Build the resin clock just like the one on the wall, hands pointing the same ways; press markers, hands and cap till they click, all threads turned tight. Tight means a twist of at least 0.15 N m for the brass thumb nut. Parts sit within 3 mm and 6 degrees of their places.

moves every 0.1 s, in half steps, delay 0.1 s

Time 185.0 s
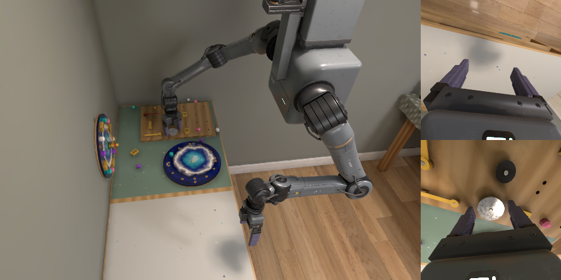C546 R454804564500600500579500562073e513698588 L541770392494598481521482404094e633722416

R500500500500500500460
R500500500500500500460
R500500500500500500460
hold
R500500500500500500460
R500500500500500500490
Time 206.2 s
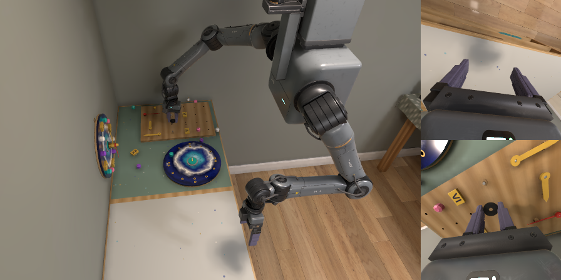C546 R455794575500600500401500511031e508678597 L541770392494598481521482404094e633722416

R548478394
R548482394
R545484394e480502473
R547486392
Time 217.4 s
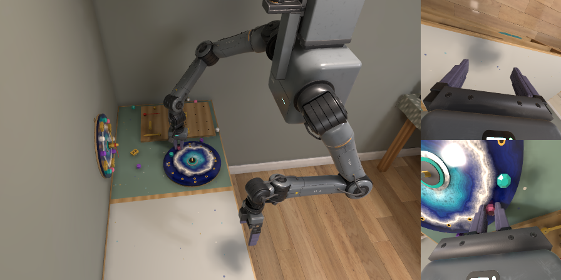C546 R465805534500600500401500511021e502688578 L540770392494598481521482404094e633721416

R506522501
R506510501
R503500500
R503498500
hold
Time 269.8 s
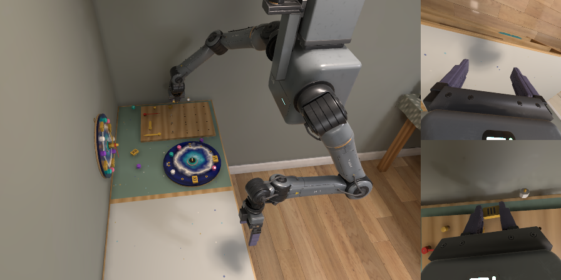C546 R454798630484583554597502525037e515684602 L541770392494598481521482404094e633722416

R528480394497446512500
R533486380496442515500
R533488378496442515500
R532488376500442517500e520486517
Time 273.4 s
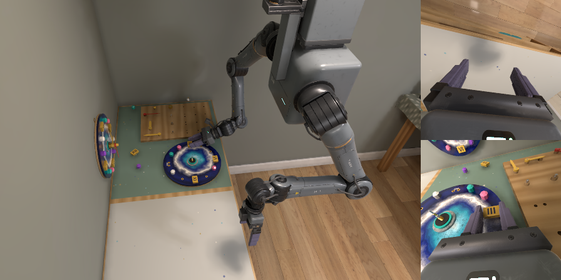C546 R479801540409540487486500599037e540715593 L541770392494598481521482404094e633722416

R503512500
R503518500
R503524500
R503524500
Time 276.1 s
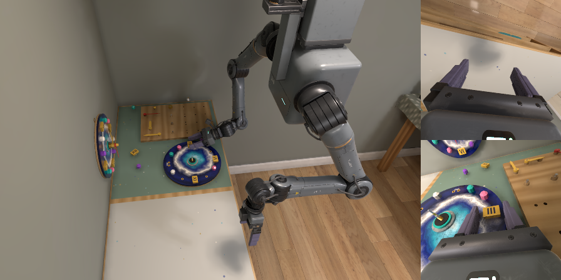C546 R479802540408538487486501599053e541716592 L541770392494598481521482404094e633722416

R498450524498510491500
R495440546496520488484
R491454582494536482500
R489480608491550474500e501448552
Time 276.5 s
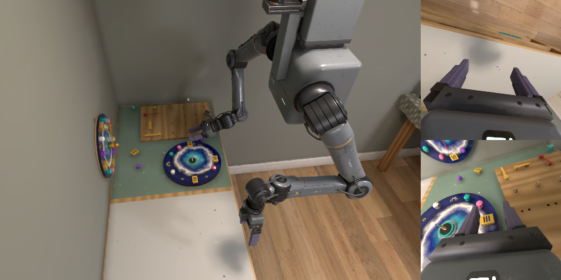C546 R479791547411546496497503600053e539709600 L541770392494598481521482404094e633722416

R490498620488554471500e500444550
R490504623490556473500
R494508625493558478500
R495510624497560482500
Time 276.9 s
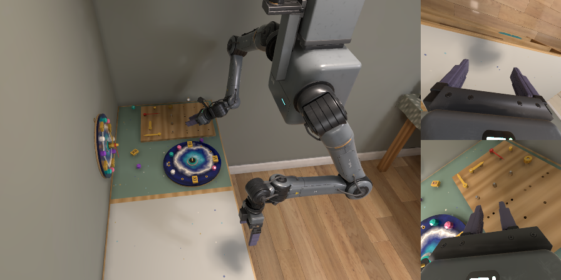C546 R477790573427563526539507592037e540697612 L541770392494598481521482404094e633722416

R494512622500560487500
R493512623504560492500
R495514624510562497500
R497516622514562502500
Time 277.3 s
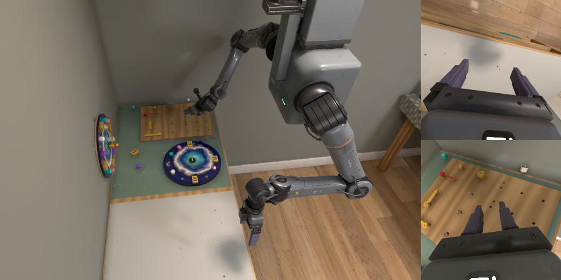C546 R475793601451567556576501565037e546692617 L541770392494598481521482404094e633722416

R496520618515560504500
R497524615516558505500
R497530602514548505500
R496532585510536503500
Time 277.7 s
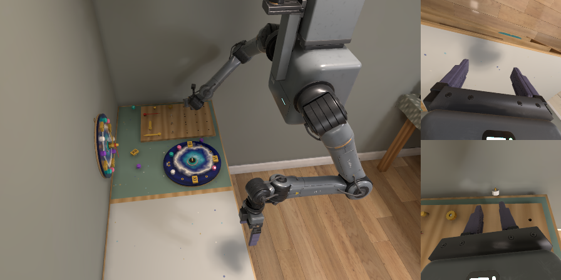C546 R474797627480557579597499526037e548703610 L541770392494598481521482404094e633722416

R495528556506520501500
R494522529503506500500
R496512511
hold
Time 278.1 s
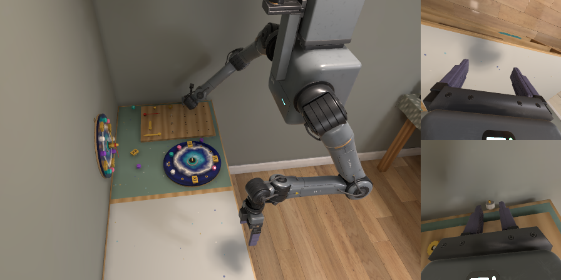C546 R474803638490554584599499512037e543709602 L541770392494598481521482404094e633722416

hold
hold
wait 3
R496512515500496503500
R494522529500494503500
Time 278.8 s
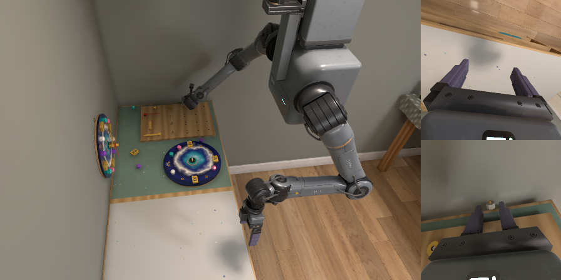C546 R474803638490554583599499513037e543709602 L541770392494598481521482404094e633722416

R494520529501496502500
R496514518
R499508508
hold
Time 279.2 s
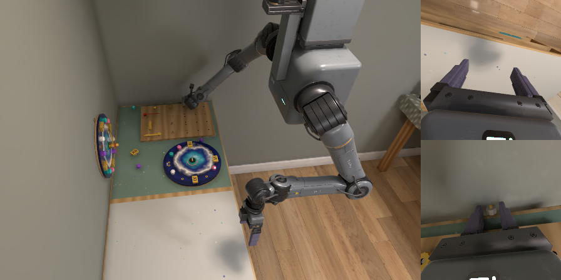C546 R473807644487554583599500516037e541710600 L541770392494598481521482404094e633722416

hold
R500500500500500500463
hold
hold
hold
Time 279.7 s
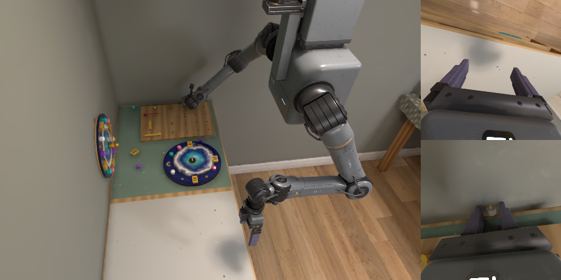C546 R472807644486554583599500516032e541711599 L541770392494598481521482404094e633722416

hold
hold
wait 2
R500488497
R502474489497498500500
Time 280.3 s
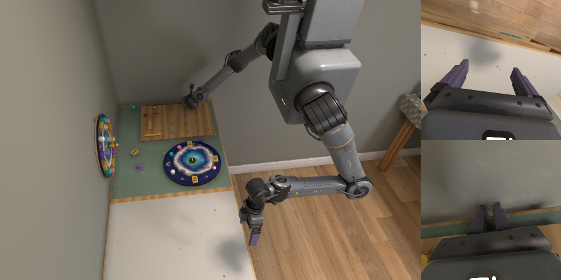C546 R473807644486554583599500516021e541711599 L541770392494598481521482404094e633722416

R502460466489496496500
R502454439480494487500
R497464412467488480500
R494480392456484475500
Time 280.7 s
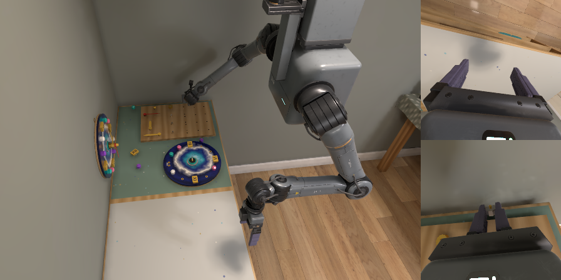C546 R473798634487563576598496520021e547706607 L541770392494598481521482404094e633722416

R495492384450482473500
R495498384445480474500
R497502382445478476500
R497506380446476478500
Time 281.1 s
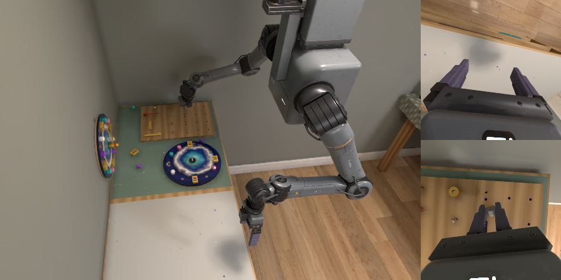C546 R471796609492589545592489538021e556716599 L541770392494598481521482404094e633722416

R499508378444476479500
R498510381446476481500e443540378
R497520397454478485500e446522395
R499530418464484489500e459510428
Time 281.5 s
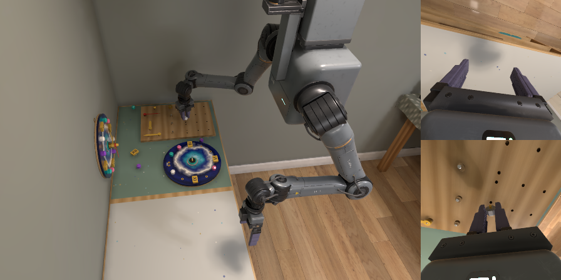C546 R471798584501600506582496557021e549728575 L541770392494598481521482404094e633722416

R501528454480492493500e482502469
R500524487e499500496
R498514501
hold
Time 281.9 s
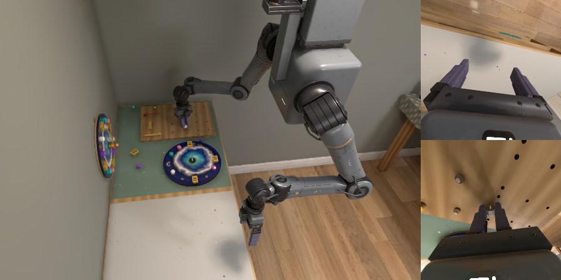C546 R471804576506600493579500562021e544729566 L541770392494598481521482404094e633722416

R500500500
hold
R500500500500498500516
hold
hold
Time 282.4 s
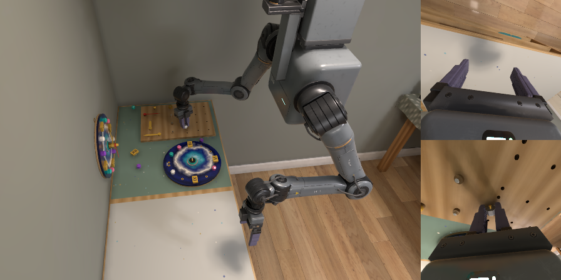C546 R471804576506600493578500562021e544729566 L541770392494598481521482404094e633722416

hold
hold
hold
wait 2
R502492499510502507500
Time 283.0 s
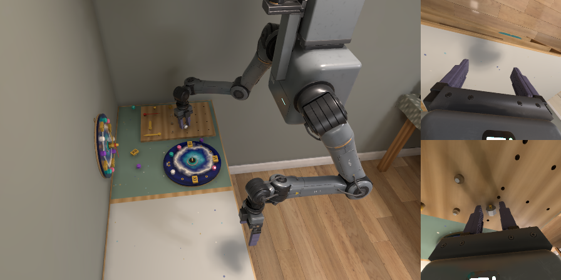C546 R471804576506600493578500563037e544729566 L541770392494598481521482404094e633722416

R503484498522502516500
R508480494532500526500
R506478491540500533500
R509484486538498531500
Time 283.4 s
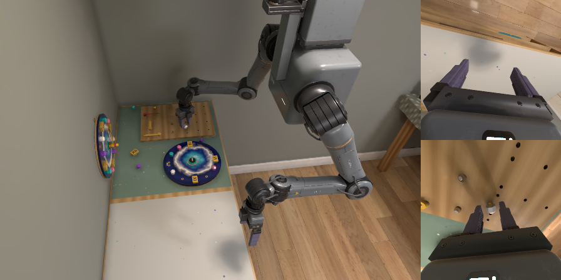C546 R471801575494599508579499562037e556731571 L541770392494598481521482404094e633722416

R508488484533498528500e526450608
R506490488530500527500e489442598
R507492490526500525500
R507496492523500520500
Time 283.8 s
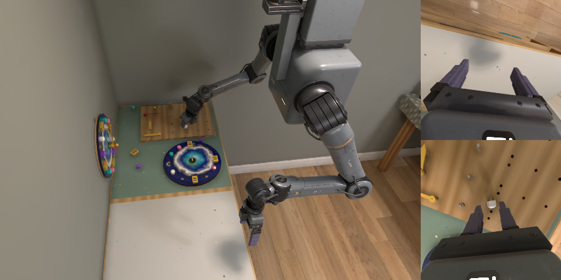C546 R473798572473590534578500562037e562721594 L541770392494598481521482404094e633722416

R507498492520500517500
R508498491522500516500
R510498493522500516500
R508500494522500516500
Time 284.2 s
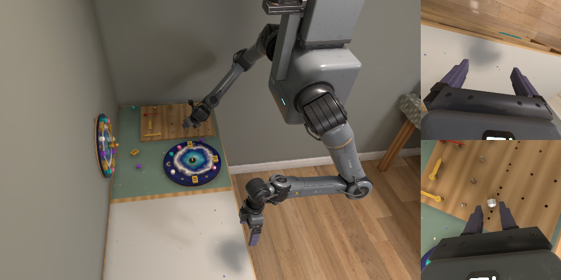C546 R474797571461578549578501562037e548710604 L541770392494598481521482404094e633722416

R508504494522500516500
R506506495522500516500
R504508499520498513500
R499514506513498508500
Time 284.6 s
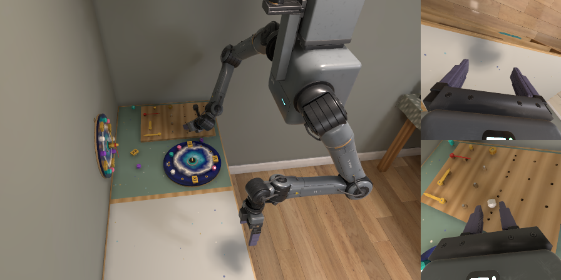C546 R475797570452563561579501562037e531704599 L541770392494598481521482404094e633722416

R496514508505500504500
R498508504
hold
hold
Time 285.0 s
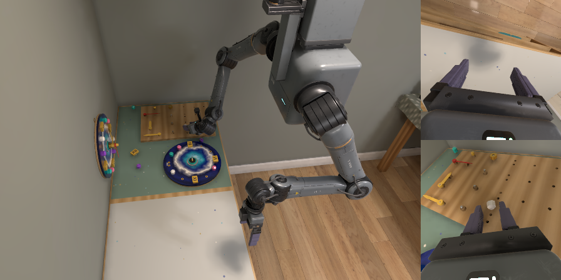C546 R475799571449557564578501562037e526704596 L541770392494598481521482404094e633722416

hold
hold
R491512512
R484522522502498499500
R486520521
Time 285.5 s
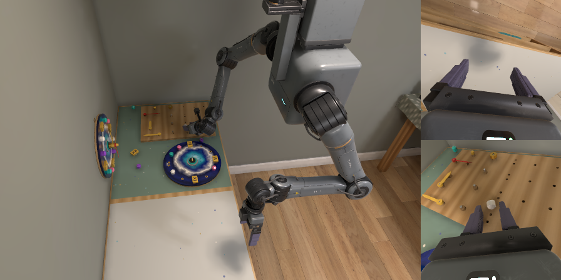C546 R474800572449557564578500562037e527705596 L541770392494598481521482404094e633722416

R490514513
R495506506
hold
hold
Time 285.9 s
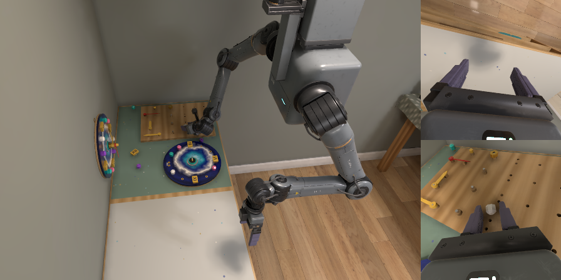C546 R472803575449557564578500563037e527706595 L541770392494598481521482404094e633722416

R500500500500500500463
hold
hold
hold
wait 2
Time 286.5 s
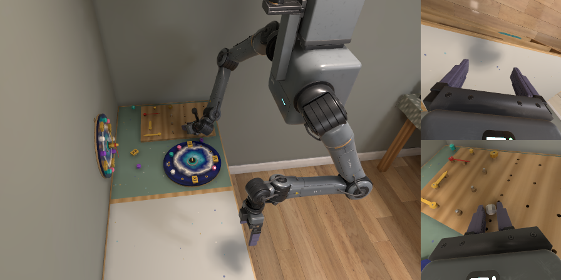C546 R472803575449557564578500563022e527706595 L541770392494598481521482404094e633722416

hold
hold
R500486500
R502472499497502502500
R506456491485508506500
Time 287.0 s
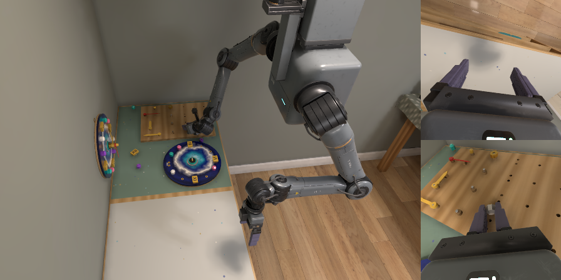C546 R472802575449557564578500563021e527705596 L541770392494598481521482404094e633722416

R514450482471516512500
R521464474459524516500
R523482468450528517500
R524492465447528520500e559506528
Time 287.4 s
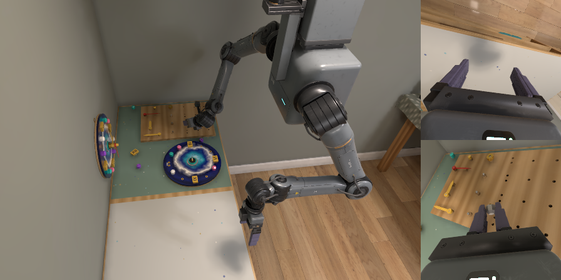C546 R474793571451566557584518552021e533702604 L541770392494598481521482404094e633722416

R522494466448530521500
R521494464447530520500
R524498462446530515500
R524498465448532514500
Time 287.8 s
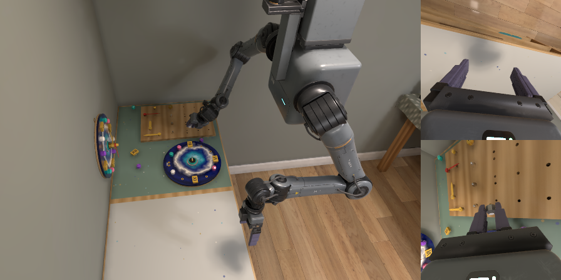C546 R479791563451578539587545519021e547704609 L541770392494598481521482404094e633722416

R521496464448534514500
R521496464447534510500
R524496465448534507500
R524496465448536504500
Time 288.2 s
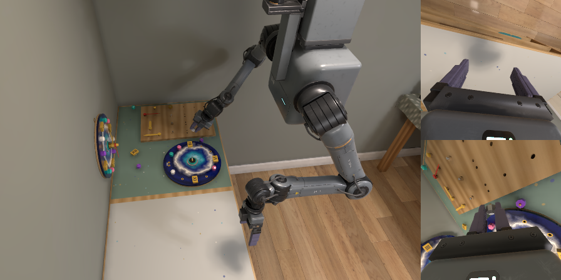C546 R485791555451585518582552477021e566709608 L541770392494598481521482404094e633722416

R524498465448536501500
R524500465450536500500e565516474
R522498463449536498500e558510474
R521498464448534497500e555510474
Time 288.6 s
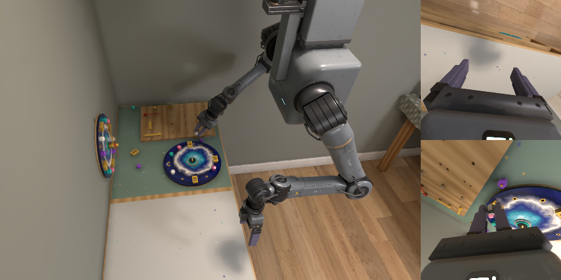C546 R490790547452588498569537438021e583713603 L541770392494598481521482404094e633722416

R522504466449534498500e552508473
R518514471456530498500e542508473
R513522478466522498500
R505526486482512499500
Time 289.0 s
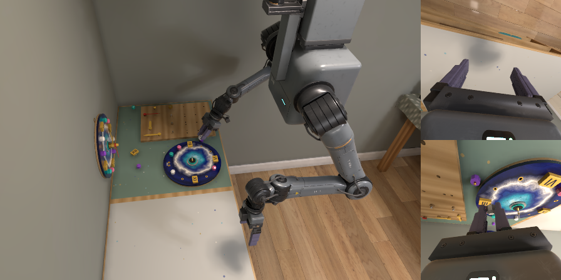C546 R495791540450584478551507414021e594715597 L541770392494598481521482404094e633722416

R502524496
R500512500
R500504500
hold
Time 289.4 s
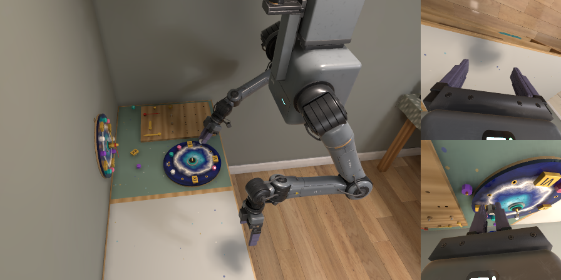C546 R495796538449582474546500411021e596717594 L541770392494598481521482404094e633722416

hold
hold
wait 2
R500512500500502500500
R498524501501504502500
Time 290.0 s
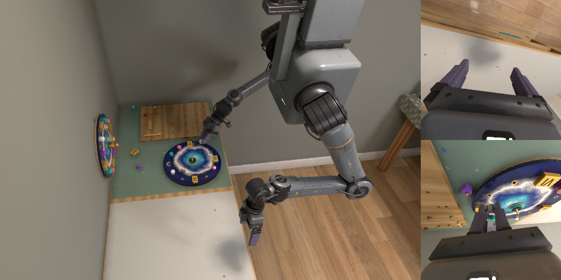C546 R495796538449582474546500411021e596717594 L541770392494598481521482404094e633722416

R499528498501504502500
R500524500
R500516500
R500510500
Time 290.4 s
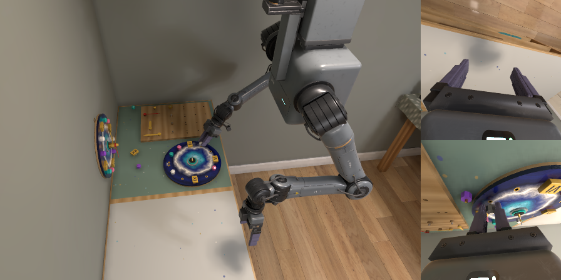C546 R495801538448582475544501410021e596719591 L541770392494598481521482404094e633722416

R503510500
R504512502
R506514501
hold
